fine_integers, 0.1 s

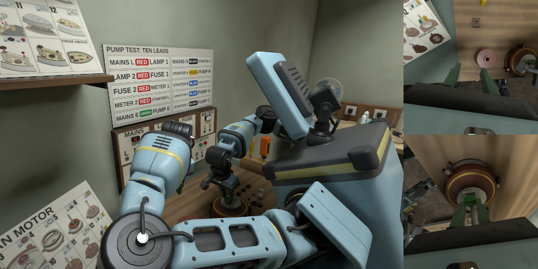R 399 28 125, 0 -35 -94, 100 1 0, 25. L 425 296 260, 25 -7 -97, -26 -97 0, 45. Base. Camera -31 664 651, 63 -70 -33, -74 -67 1
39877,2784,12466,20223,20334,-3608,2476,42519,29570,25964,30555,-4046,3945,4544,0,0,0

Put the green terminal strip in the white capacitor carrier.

39877,2786,12164,20176,20374,-3603,0,42521,29569,25958,30555,-4046,3942,4544,-4,-1,0
